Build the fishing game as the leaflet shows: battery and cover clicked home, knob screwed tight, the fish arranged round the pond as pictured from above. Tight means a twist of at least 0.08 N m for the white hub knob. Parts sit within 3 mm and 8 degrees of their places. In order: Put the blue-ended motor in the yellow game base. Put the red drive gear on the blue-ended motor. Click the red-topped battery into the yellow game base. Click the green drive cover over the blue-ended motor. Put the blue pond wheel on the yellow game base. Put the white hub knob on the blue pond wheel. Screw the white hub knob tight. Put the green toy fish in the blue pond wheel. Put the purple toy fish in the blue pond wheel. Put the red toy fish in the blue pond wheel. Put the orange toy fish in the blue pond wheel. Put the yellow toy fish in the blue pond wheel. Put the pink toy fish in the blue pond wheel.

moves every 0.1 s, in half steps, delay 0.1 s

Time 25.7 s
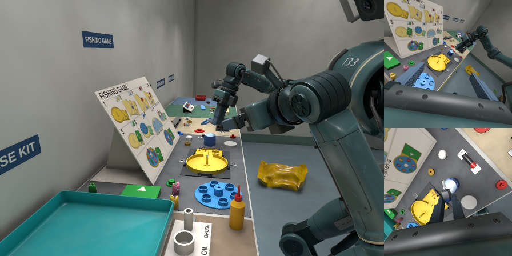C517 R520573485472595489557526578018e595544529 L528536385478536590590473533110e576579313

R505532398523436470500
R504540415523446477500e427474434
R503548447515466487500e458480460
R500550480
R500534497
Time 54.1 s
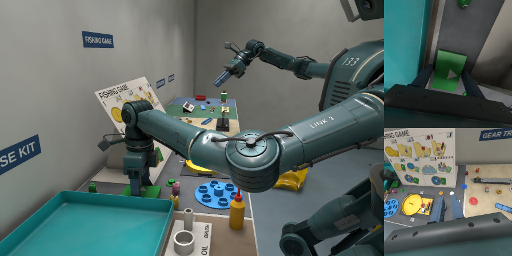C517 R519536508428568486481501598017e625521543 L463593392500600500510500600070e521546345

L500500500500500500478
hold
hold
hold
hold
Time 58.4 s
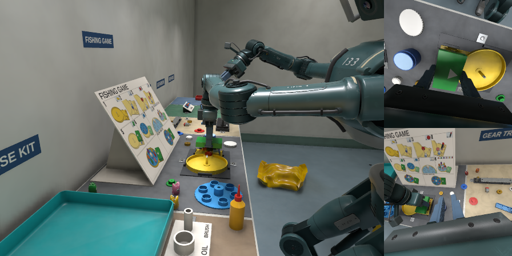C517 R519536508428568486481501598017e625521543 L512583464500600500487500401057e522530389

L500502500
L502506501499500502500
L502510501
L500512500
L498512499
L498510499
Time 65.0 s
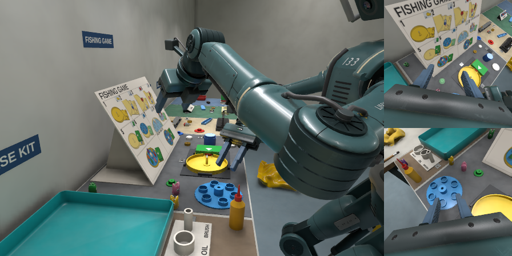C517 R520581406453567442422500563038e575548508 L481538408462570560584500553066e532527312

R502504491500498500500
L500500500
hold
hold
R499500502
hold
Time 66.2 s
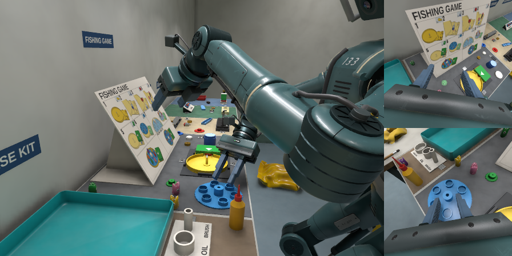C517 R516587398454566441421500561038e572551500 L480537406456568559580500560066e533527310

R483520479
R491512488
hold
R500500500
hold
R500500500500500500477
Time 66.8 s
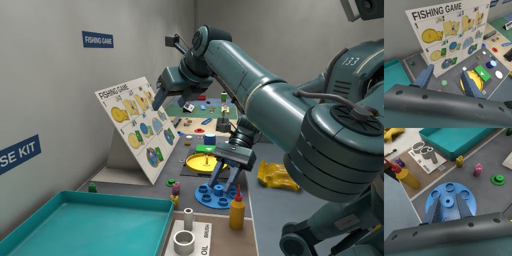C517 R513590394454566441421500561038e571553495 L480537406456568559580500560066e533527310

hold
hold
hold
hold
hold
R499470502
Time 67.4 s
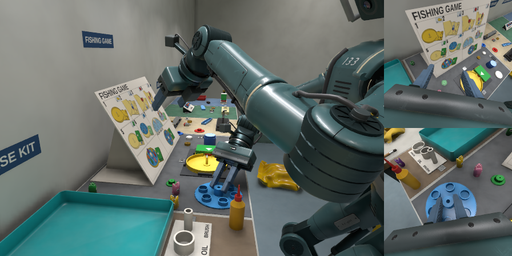C517 R514590394454566441421500561025e571553495 L480537406456568559580500560066e533527310

R501440508
R504420534500504500500e494456534 L500500500
R509426564500510500500e511458559
R512450600500516500500e535472580
R514480619500518500500e556488588
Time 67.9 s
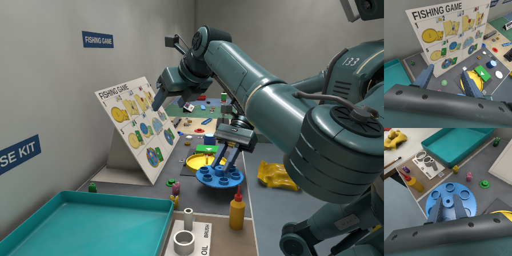C517 R514576401452566442423500564025e570546502 L480537406456568559580500560066e533527310

R515496632500520500500e572494593
R516502633500520500500e580492589
R516504631501520498500e583492579
R516510618501520498500e580490566
R510518586500516500500
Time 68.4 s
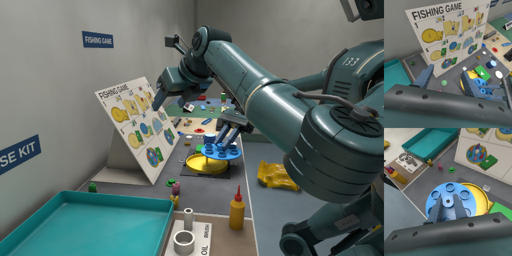C517 R518574434443566452435500576025e589543525 L480537406456568559580500560066e533527310

R506524555500512500500
R502518527
R501508508
hold
hold
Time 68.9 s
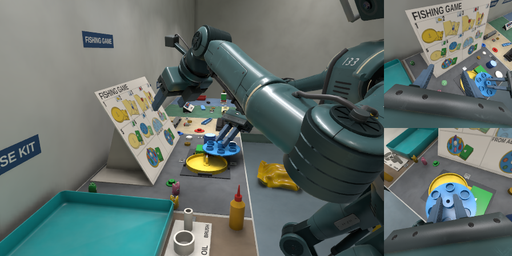C517 R520578447439567457442500582025e599543531 L480537406456568559580500560066e533527310

hold
R481500485
R461500472500502500500
R451500465
R453502466
R461506472
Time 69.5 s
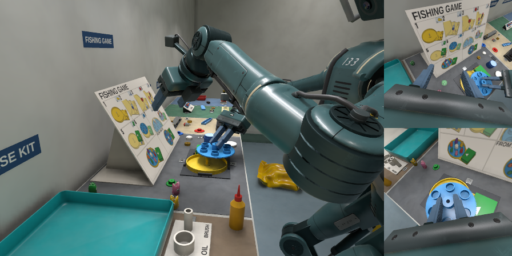C517 R514578442439567458443500582025e592544526 L480537406456568559580500560066e533527310

R470510480
R486508489500500503500
hold
R500500500
hold
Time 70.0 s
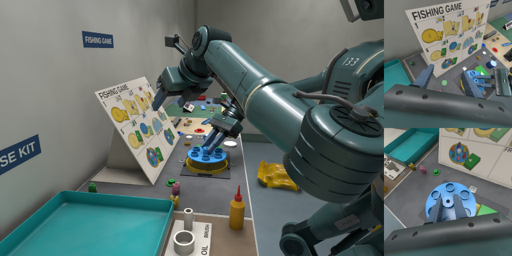C517 R507580438438566458443499582025e587546521 L480537406456568559580500560066e533527310

hold
R500504503498500499500
R500508503
R502512501
R500512500
R500510500
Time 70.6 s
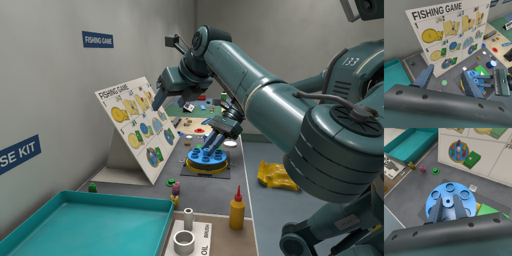C517 R507581438438566457443500582025e587547521 L480537406456568559580500560066e533527310

R500510500
R502514501501500498500
R500500500501500498500
hold
hold
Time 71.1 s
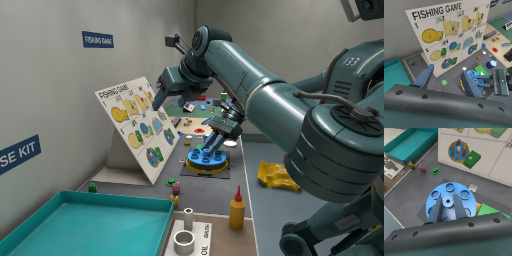C517 R507582438438566457443500582025e587547521 L480537406456568559580500560066e533527310

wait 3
R501502498
R503506500
R503510500500500497500
R502512501
R500512500
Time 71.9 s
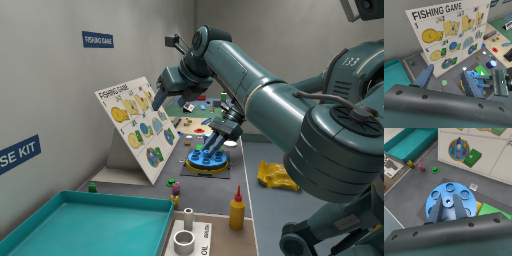C517 R508583438439567457443500582025e587548521 L480537406456568559580500560066e533527310

R500512500
R500510500
R500510500
R500510500
R500510500
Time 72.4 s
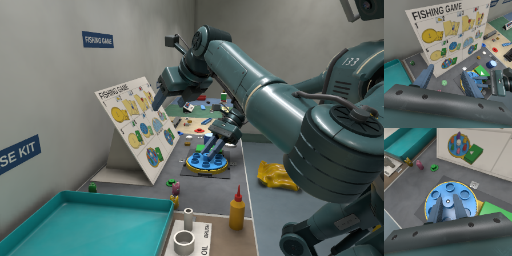C517 R508586438439567457443501582025e588549521 L480537406456568559580500560066e533527310

R500510500
R500512500
R500510500
hold
R500508500501500498500
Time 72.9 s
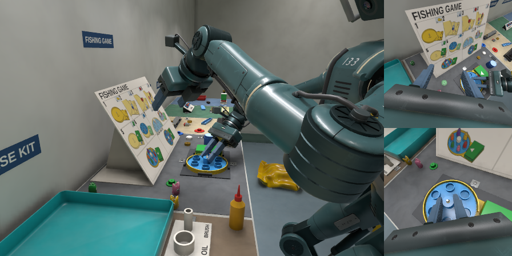C517 R507588438439566457443500582025e588551520 L480537406456568559580500560066e533527310

R500500500
hold
R500500500500500500500
hold
hold
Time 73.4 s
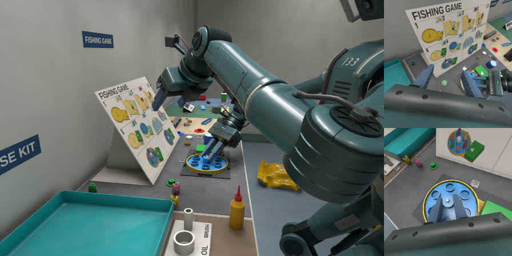C517 R507588438439566457443500582025e588551520 L480537406456568559580500560066e533527310

hold
R500502500501500498510
R500502500501500498509
R500500500
hold
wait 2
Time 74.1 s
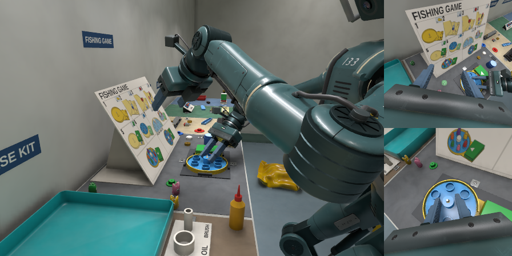C517 R508588438439567458443500582034e588551520 L480537406456568559580500560066e533527310

R500468503
R498440509501500498500
R491432541507496490500
R484446576516490479500
R477468609522486471500
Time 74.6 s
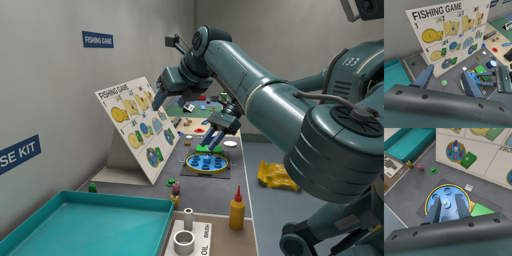C517 R506577444443571459442500581034e587544522 L480537406456568559580500560066e533527310

R474492623524484468500
R473504631526484467500
R476506630528484466500
R475506635530484467500
R475506632532484469500
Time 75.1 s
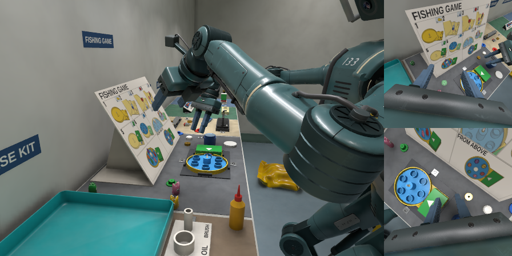C517 R500576476472592473431500572034e584530525 L480537406456568559580500560066e533527310

R474510629533484470500
R476518617532484472500
R484530586528486476500
R493536552523490483500
R497526523514494491500
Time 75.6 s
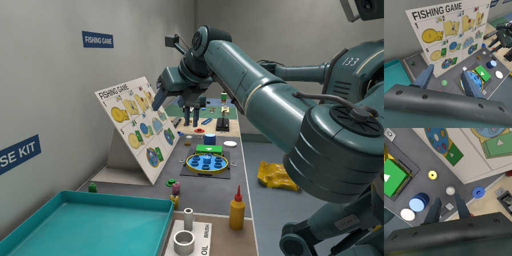C517 R494580505498600495422501563034e572524512 L480537406456568559580500560066e533527310

R498512509
hold
R500500500502500501500
hold
hold
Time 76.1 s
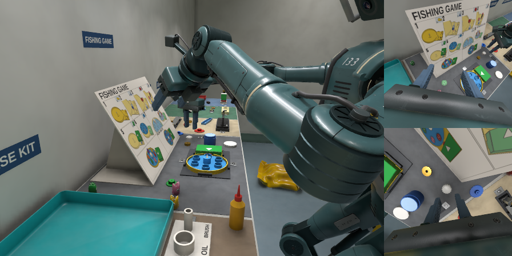C517 R494582506500600500421500561034e569524509 L480537406456568559580500560066e533527310

hold
R496518495500500500505
R496536492
R494544491
R495540494
R496536492
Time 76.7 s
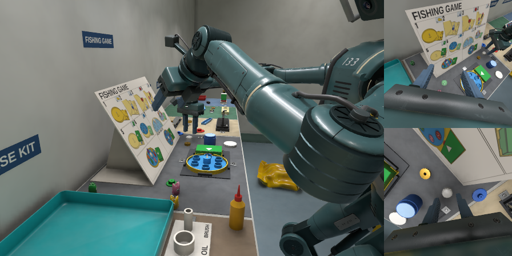C517 R493588505500600500421500561039e568527507 L480537406456568559580500560066e533527310

R496530495
R498518496
hold
R500500500
hold
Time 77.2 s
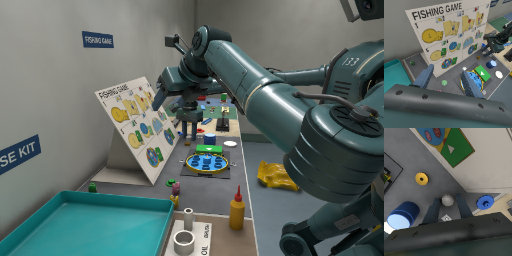C517 R493594504500600500421500561039e567530504 L480537406456568559580500560066e533527310

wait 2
R500502500
R500504500
R500508500
R500508500
R500508500503500500500
R500500500500500500500
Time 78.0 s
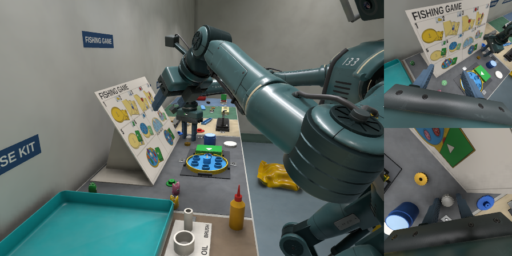C517 R493595504500600500421500561039e567530504 L480537406456568559580500560066e533527310

hold
hold
hold
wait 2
R500498500
R500496500501500498500
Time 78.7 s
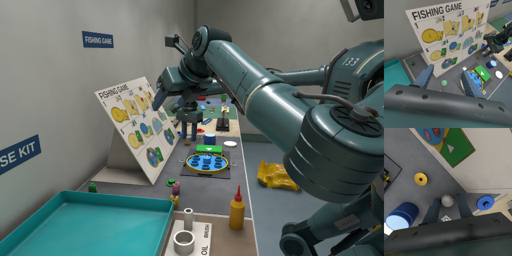C517 R493595504500600500421500561039e567530504 L480537406456568559580500560066e533527310

hold
hold
hold
R500500500500500500478
hold
hold
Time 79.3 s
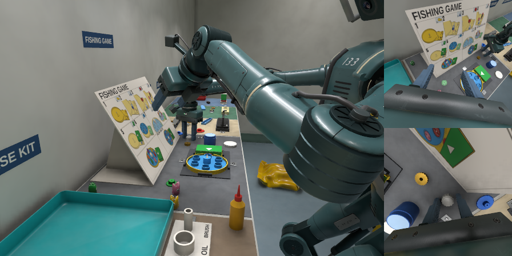C517 R493594504500600500421500561034e567530504 L480537406456568559580500560066e533527310

hold
hold
hold
R500472500
R501444496500498500500
R505420481499486502500
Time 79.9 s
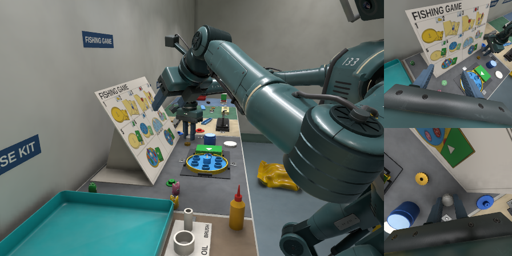C517 R493593504501600500421500561026e567529504 L480537406456568559580500560066e533527310

R512422459500472500500
R518438433500454500500
R522464411500440500500
R524484403500432500500
R525492398500430500500
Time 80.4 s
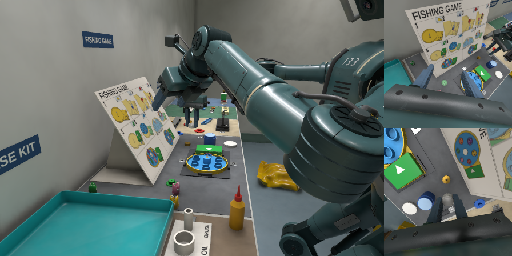C517 R496576491500600501406499535026e569521509 L480537406456568559580500560066e533527310

R524498400500430500500
R525498401500432500500
R525496401498432499500
R525496398498430499500
R525496398500430500500
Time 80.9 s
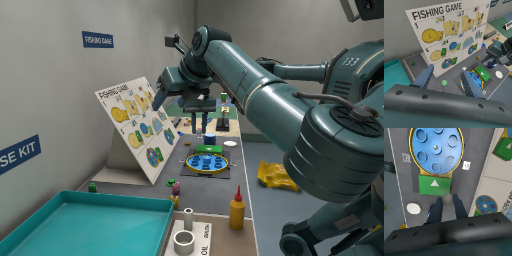C517 R503575465499600501404499473026e567521505 L480537406456568559580500560066e533527310

R524500403500434500500
R522512411500438500500
R519526426498448499500
R510538454500468500500
R502540484
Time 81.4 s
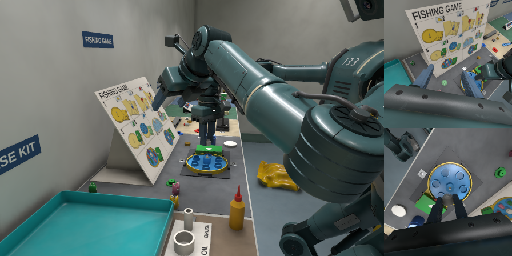C517 R509577441500600500435500424026e562522494 L480537406456568559580500560066e533527310

R501528498
R500512500
hold
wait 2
R500502503
R498504503498500499500
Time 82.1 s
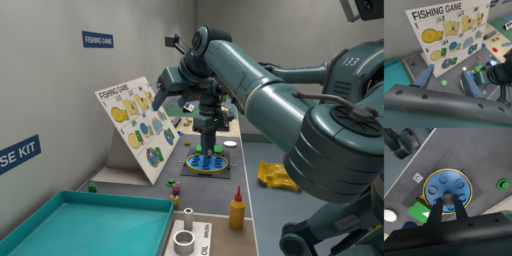C517 R509583439499600500438500421026e561525493 L480537406456568559580500560066e533527310

R498508503
R498508503
R499508502
R500510500
R500512500
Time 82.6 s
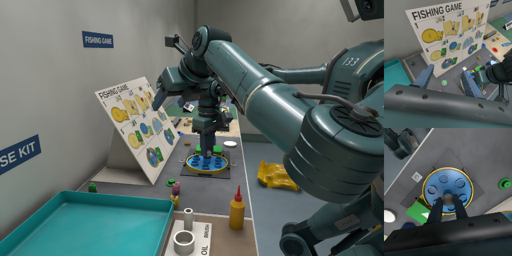C517 R508584440500600500438500421026e561526493 L480537406456568559580500560066e533527310

R500496500
hold
hold
hold
hold
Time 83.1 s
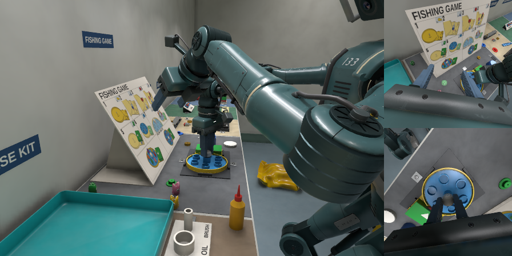C517 R508584440500600499438499421026e562526493 L480537406456568559580500560066e533527310

hold
R501500498
R502502497
R504506498
R503506502
R502506504
R499508504
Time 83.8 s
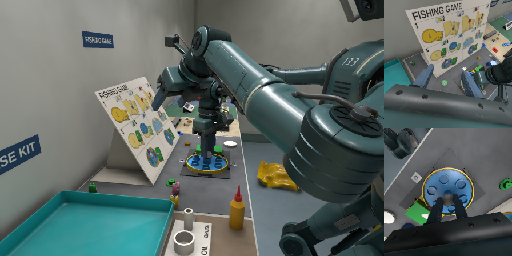C517 R509585439499600500438500421026e562526493 L480537406456568559580500560066e533527310

R498508503
R494506501
R496506499
R498506496
R501506496
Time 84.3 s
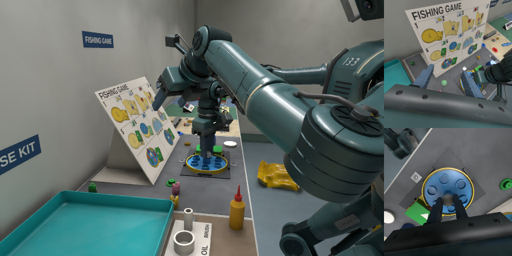C517 R508585439500600500438500421026e561526493 L480537406456568559580500560066e533527310

R504504498
R506504499
R505504504
R502504507
R500504507
